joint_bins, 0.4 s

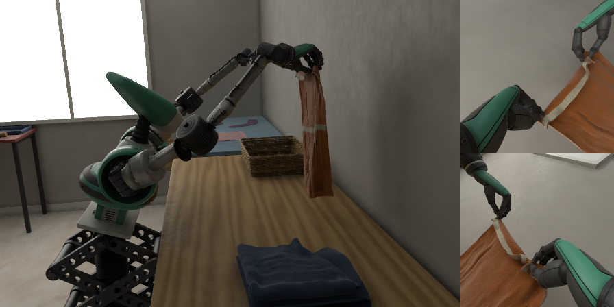R joints 139 27 -68 46 103 -54 -25, 727 -130 1303, 64 31 -70, 46 57 68, 0, tips 21 47 121, 23 65 127, 4 59 126, -12 53 122, -27 56 109. L joints 150 31 -92 62 95 -39 8, 728 102 1296, 71 -24 -67, -56 39 -73, 0, tips 12 -50 123, 22 -48 125, 3 -53 127, -13 -47 122, -28 -49 109. Torso joints 102. Base. Camera 340 -1576 1393, 7 97 -24, 100 -8 -4

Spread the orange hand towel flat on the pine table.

135 118 122 116 117 122 114 0 128 128 128 128 128 128 128 128 128 128 128 128 128 128 128 129 121 124 122 123 122 121 0 128 128 128 128 128 128 128 128 128 128 128 128 128 128 128 128 128 128 128
